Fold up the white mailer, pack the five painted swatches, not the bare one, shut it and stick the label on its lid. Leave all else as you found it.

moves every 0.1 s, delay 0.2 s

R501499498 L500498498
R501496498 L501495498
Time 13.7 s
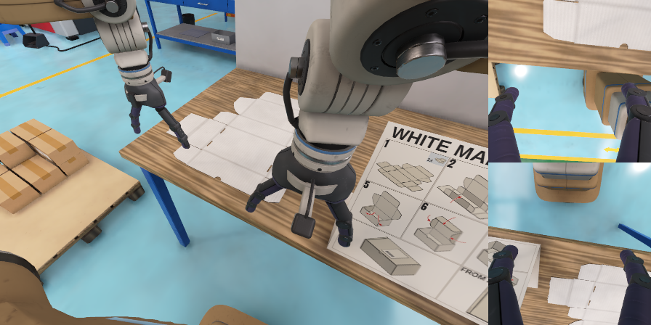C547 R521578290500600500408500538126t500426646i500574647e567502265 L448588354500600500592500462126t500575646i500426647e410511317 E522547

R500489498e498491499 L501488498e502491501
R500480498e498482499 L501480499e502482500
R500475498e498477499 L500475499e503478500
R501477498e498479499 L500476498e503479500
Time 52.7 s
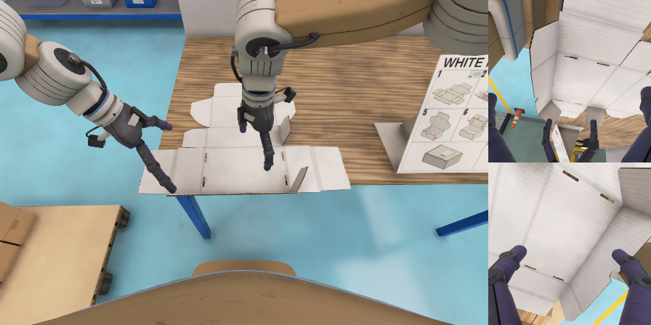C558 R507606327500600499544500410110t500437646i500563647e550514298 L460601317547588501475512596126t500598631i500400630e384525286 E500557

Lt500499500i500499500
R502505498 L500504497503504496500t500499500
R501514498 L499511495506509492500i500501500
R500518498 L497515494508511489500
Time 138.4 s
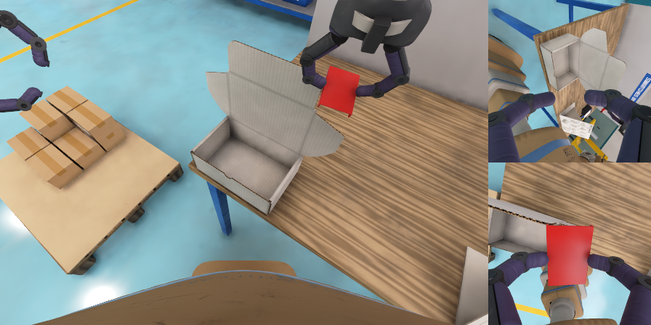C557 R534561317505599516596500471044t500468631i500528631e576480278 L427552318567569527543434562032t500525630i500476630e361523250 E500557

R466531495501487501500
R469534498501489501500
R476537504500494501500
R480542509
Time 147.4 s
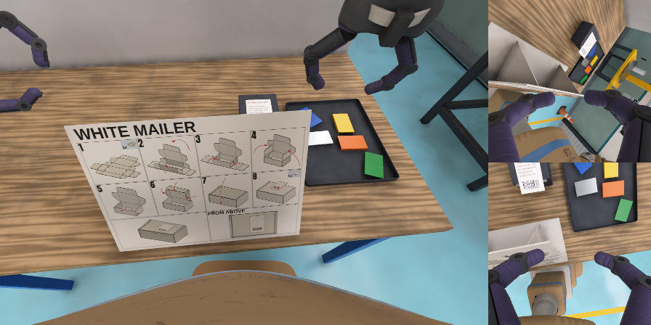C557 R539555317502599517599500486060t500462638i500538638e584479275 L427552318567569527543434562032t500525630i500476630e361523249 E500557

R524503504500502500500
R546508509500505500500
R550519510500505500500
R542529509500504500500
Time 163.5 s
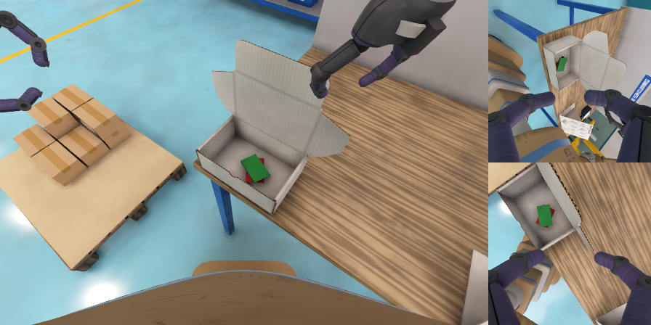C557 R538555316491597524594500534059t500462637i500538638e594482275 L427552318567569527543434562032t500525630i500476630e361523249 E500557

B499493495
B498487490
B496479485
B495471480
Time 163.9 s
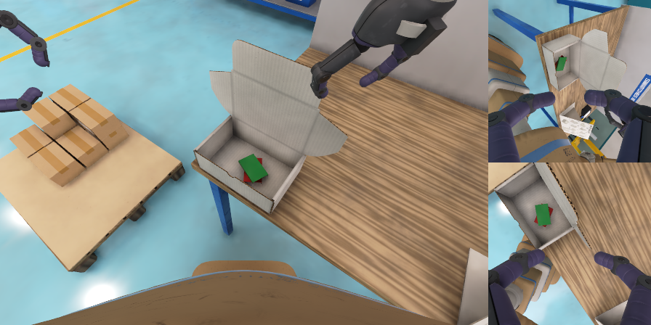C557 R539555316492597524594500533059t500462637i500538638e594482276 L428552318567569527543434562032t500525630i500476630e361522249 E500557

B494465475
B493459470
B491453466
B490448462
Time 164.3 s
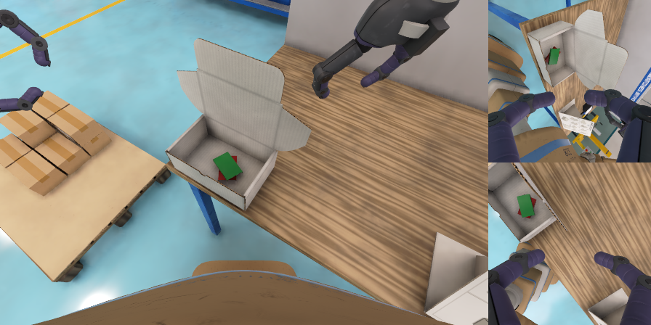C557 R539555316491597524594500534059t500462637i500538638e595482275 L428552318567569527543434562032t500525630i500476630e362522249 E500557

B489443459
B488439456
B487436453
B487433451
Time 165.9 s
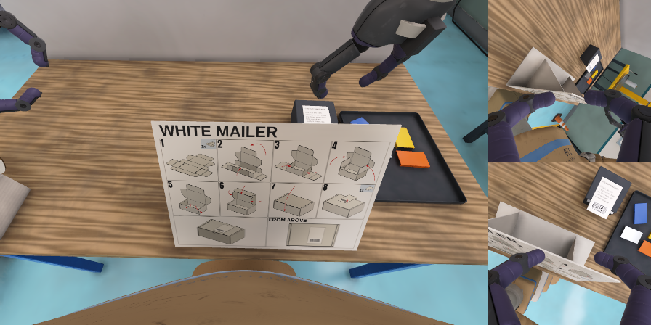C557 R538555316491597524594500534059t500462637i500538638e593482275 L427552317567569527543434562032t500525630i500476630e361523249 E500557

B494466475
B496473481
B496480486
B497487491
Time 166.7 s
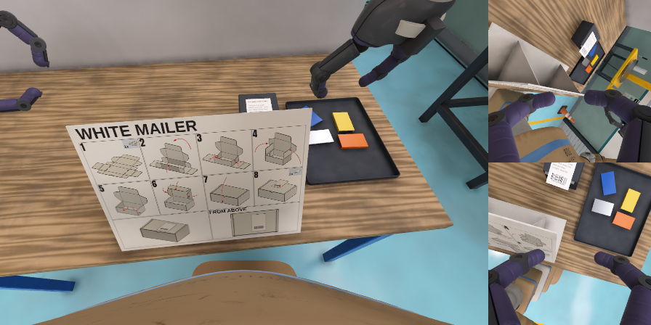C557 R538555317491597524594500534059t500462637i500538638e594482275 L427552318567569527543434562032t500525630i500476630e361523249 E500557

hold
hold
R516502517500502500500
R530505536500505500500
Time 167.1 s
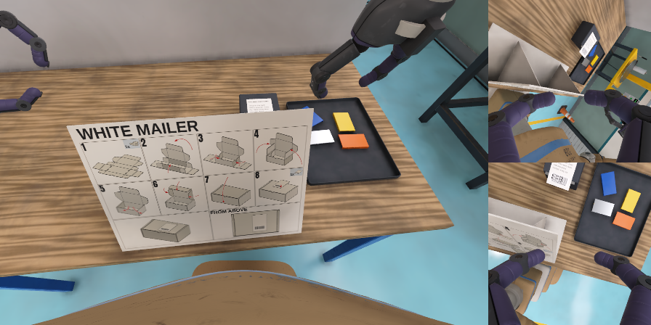C557 R538555316491597524594500534059t500462637i500538638e594482275 L427552318567569527543434562032t500525630i500476630e361523249 E500557

R536506544500506500500
R535508542501506500500
R532519537501506500500
R527532531501506500500
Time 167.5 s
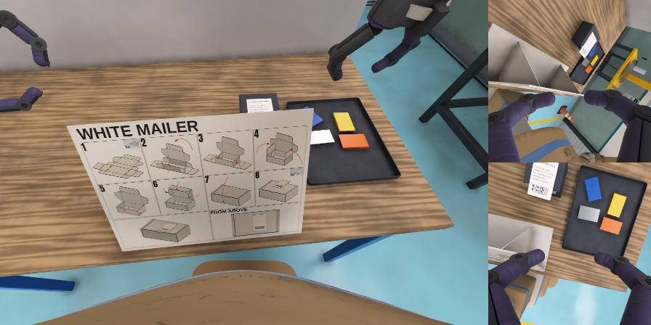C558 R552558333493597524596500526059t500462637i500538638e597487279 L427552318567569527543434562032t500525630i500476630e361522249 E500557

R524539527501505500500
R524543527502505500500
R524544527502505500500
R523543527501505500500
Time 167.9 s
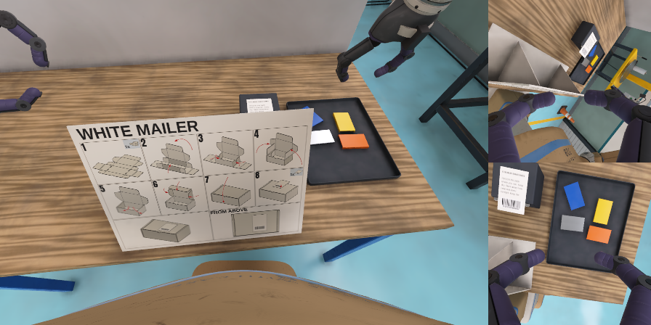C557 R564577348495597525598500518059t500462637i500538638e599497287 L427552317567569527543434562032t500525630i500476630e361523249 E500557

R522542527501505500500
R523543527502505500500
R523542526502505500500
R523543526501506500500
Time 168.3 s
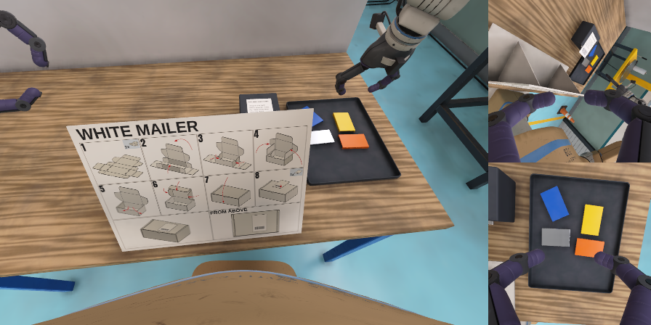C558 R572593358497597525599500511059t500462637i500538638e598509294 L427552317567569527543434562032t500525630i500476630e361523249 E500557

R522544526501505500500
R519545523502504500500
R511548513
R504549504
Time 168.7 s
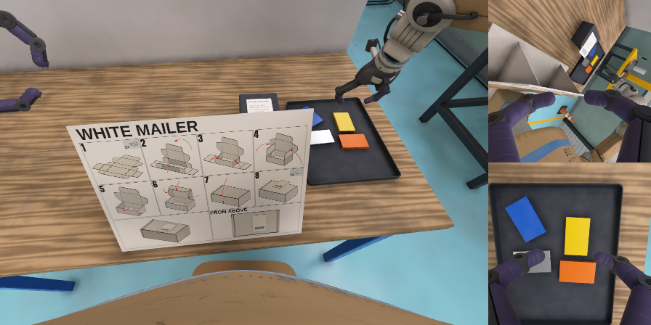C558 R581612370499597525600501504059t500462637i500538638e593525300 L427552317567569527543434562032t500525630i500476630e361523249 E500557

R501532499
R500510498
hold
hold
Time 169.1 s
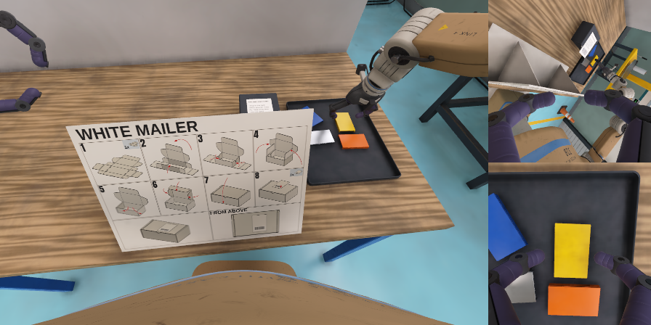C558 R582626371499597526600500503059t500462637i500538638e591534302 L427552317567569527543434562032t500525630i500476630e361523249 E500557

R503504499500500500500
R505509499
R504513498500499500500
R502514498
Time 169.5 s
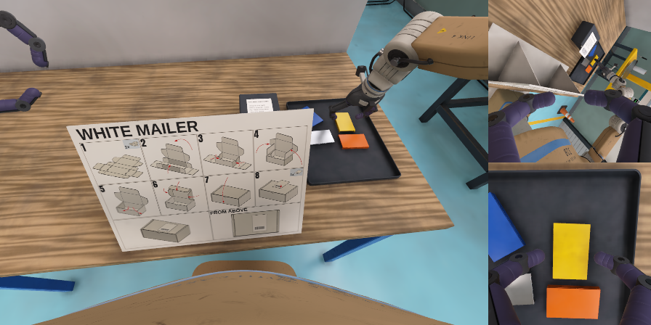C558 R583628371499597526600500503059t500462637i500538638e590536302 L427552317567569527543434562032t500525630i500476630e361523249 E500557

R501509498
hold
hold
hold
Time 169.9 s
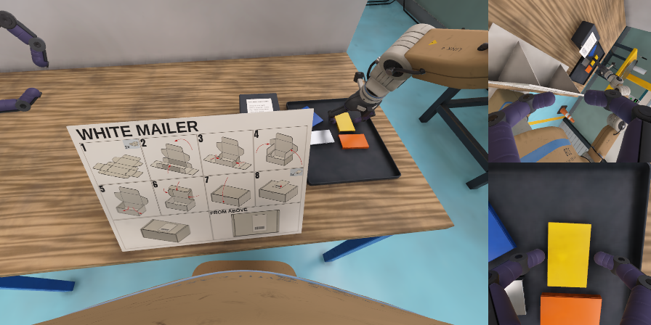C557 R583632371499597526600500504059t500462637i500538638e590539302 L427552317567569527543434562032t500525630i500476630e361523249 E500557

R501505499t500509495i500488493
R501508500t500512493
R501508499i500489494
Rt500502501i500503501
Rt500497505i500499501
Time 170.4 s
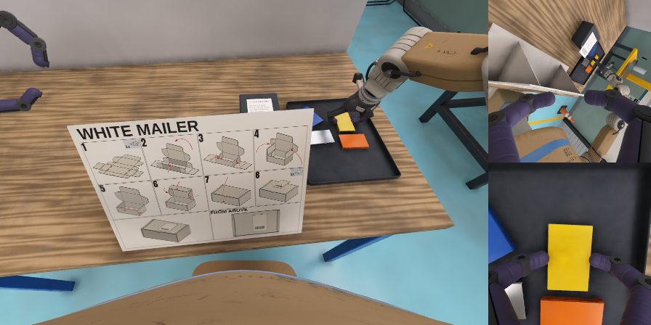C557 R583633372498597526600501504045t500469631i500531632e588541303 L427552318567569527543434562032t500525630i500476630e361523249 E500557

Rt500499505i500495501
Ri500494500
Rt500503499i500493496
hold
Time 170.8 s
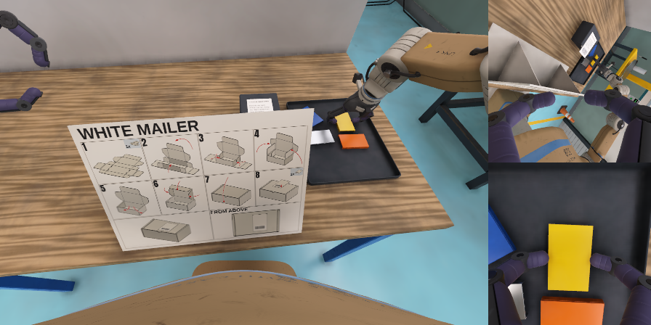C557 R583633372498597526600501505046t500467634i500530633e588541303 L427552318567569527543434562032t500525630i500476630e361523250 E500557

hold
Rt500506496i500493497
R502502497
R502498497
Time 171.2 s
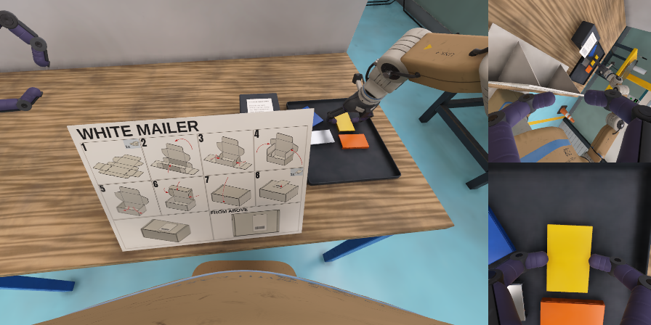C557 R583634372498597526600501505046t500467631i500530631e588541303 L427552318567569527543434562032t500525630i500476630e361523249 E500557

R502494497
R501489498
R500484498
R501469498
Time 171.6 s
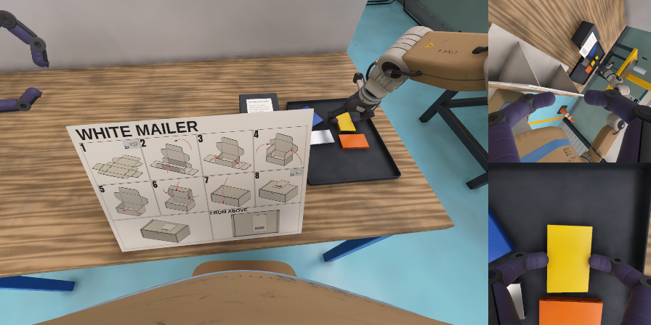C558 R583632371499597526600500504044t500469629i500529630e589539302 L427552317567569527543434562032t500525630i500476630e361523249 E500557

R500455497
R496450492
R490453485500501500500
R485455479
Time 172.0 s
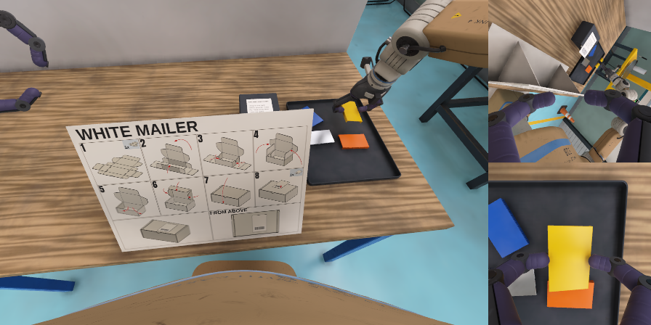C558 R582616370499596526600500504043t500469629i500529631e593527300 L427552317567569527543434562032t500525630i500476630e361523249 E500557

R482459475499501500500
R480459473
R480459472499501501500t500503500i500492498
R480459472499502500500
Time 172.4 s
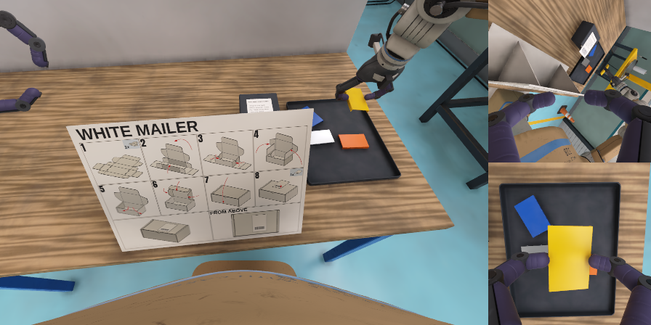C558 R574598361499596527600500503043t500469629i500529631e598513295 L427552317567569527543434562032t500525630i500476630e361523249 E500557

R480460473
R480460473499501500500
R480460473
R480459473499501501500e490473487
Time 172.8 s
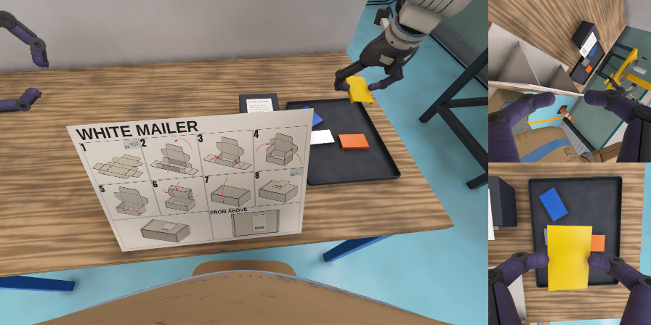C558 R566581350500596527600500501043t500468630i500528631e599502290 L427552317567569527543434562032t500525630i500476630e361523249 E500557

R480460473e486469484
R479461472499501500500e483469482
R478467470499502500500e484474484
R474477465e484477484
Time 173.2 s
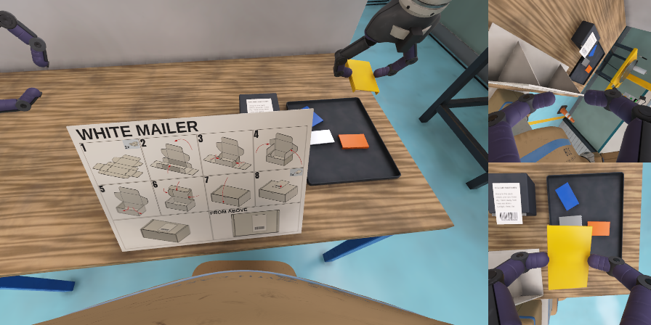C557 R556564339500596527600500500043t500468630i500528631e595489282 L427552317567569527543434562032t500525630i500476630e361523249 E500557

R470487461499501500500e484481486
R469492460499502500500
R471493461
R482495475
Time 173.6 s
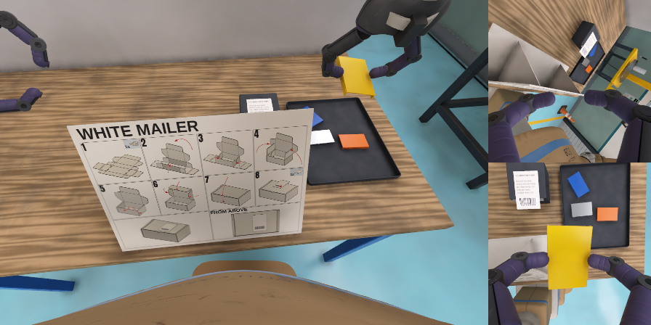C557 R542557322501596527600500497043t500468630i500528631e589481276 L427552318567569527543434562032t500525630i500476630e361523249 E500557

hold
hold
R501500499499500501500
R501499498
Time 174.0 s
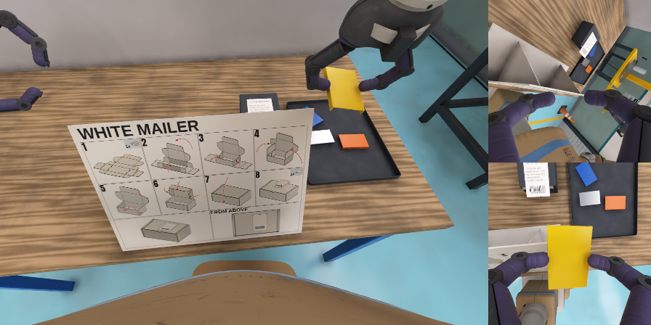C557 R539556318501596527600500497043t500468630i500528631e587479275 L427552318567569527543434562032t500525630i500476630e361522250 E500557

B500503503
B501510507
B503518513
B504525518
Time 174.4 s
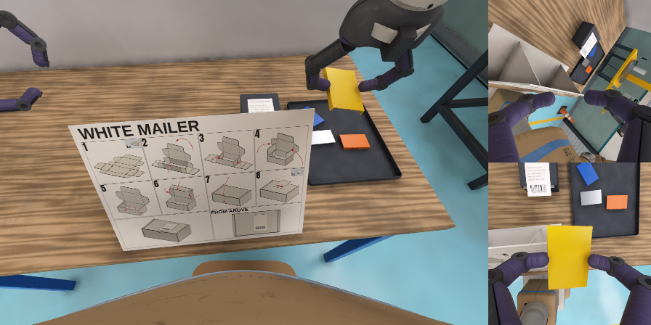C557 R539556318500597526600501497043t500468630i500528631e588479275 L427552318567569527543434562032t500525630i500476630e361523250 E500557

B504532524
B505539529
B506545533
B506551537
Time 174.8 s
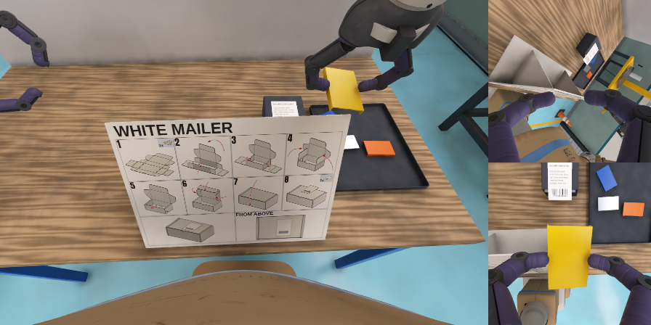C557 R539556318500597526600500497043t500468630i500528631e590479273 L427552318567569527543434562032t500525630i500476630e363523251 E500557

B506557541
B507561544
B507565547
B507567549
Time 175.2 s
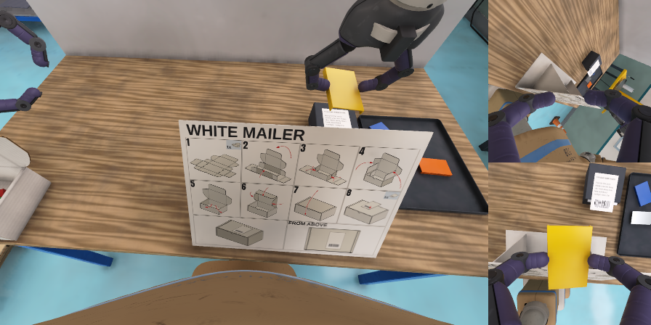C557 R539556317500597526600500497043t500468630i500528631e587479275 L427552317567569527543434562032t500525630i500476630e361523249 E500557

B508569551
B508570552
B507571551
B507572552
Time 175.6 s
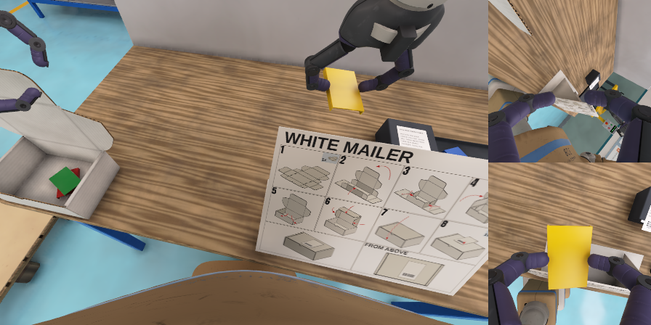C558 R539556317501597526600500497043t500468630i500528631e588479274 L427552317567569527543434562032t500525630i500476630e361523249 E500557

B507571552
B507568550
B507567549
B507562545
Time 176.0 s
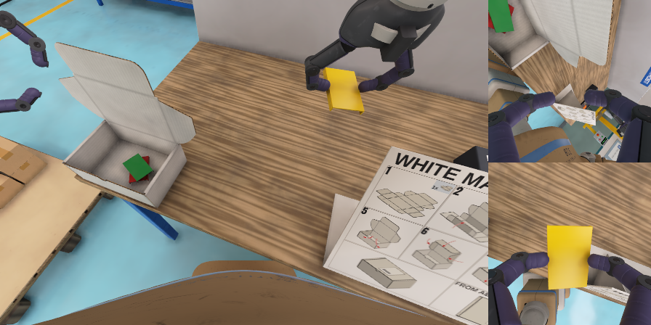C558 R539556317501597526600500497043t500468630i500528631e592479272 L427552317567569527543434562032t500525630i500476630e366523251 E500557

B507558542
B506553539
B506549536
B505541530
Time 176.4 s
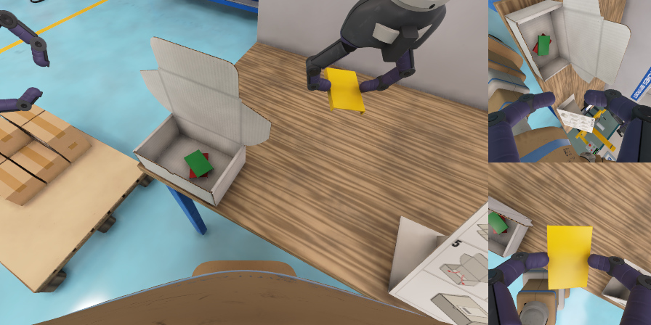C558 R540556317501597526600500497043t500468630i500528631e588479274 L428552317567569527543434562032t500525630i500476630e361522249 E500557

B504537527
B504530522
B503522516
B502514510
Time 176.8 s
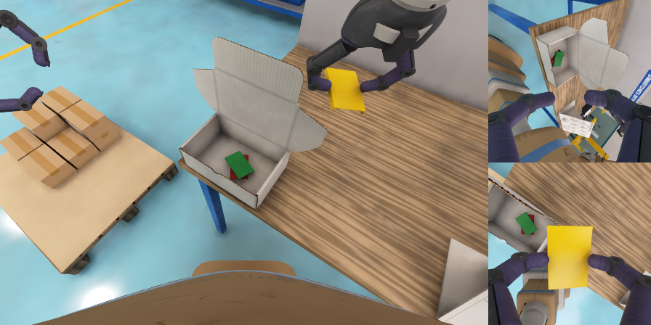C557 R540556317501597526600500497043t500468630i500528631e589479275 L428552317567569527543434562032t500525630i500476630e362522249 E500557

hold
hold
hold
hold
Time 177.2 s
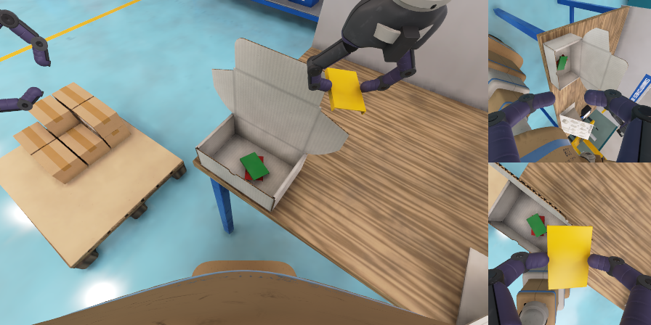C557 R540556317501597526600500497043t500468630i500528631e589479275 L428552318567569527543434562032t500525630i500476630e362522250 E500557

hold
R483514498500501500500
R467529497500502500500
R461534498500502500500
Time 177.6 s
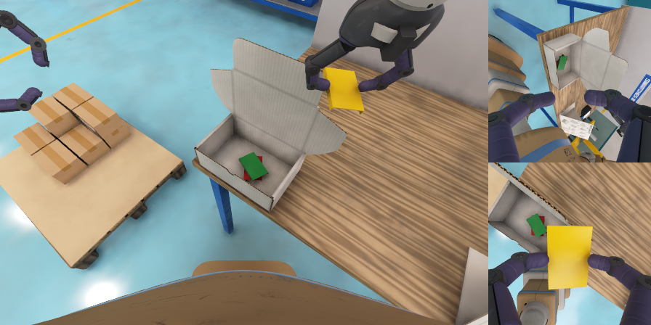C557 R536559318501597526600500496043t500468630i500528631e585480277 L427552318567569527543434562032t500525630i500476630e361523250 E500557

R461534498500502500500
R466536500500502500500
R471540503
R476543508501501501500
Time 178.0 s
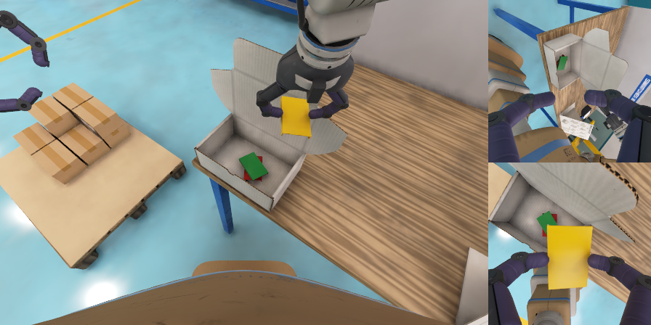C557 R519577318503597525600499493043t500468630i500528631e567487286 L427552318567569527543434562032t500525630i500476630e362522249 E500557

R481546512
R483547514
R485547514
R490549513e480535511
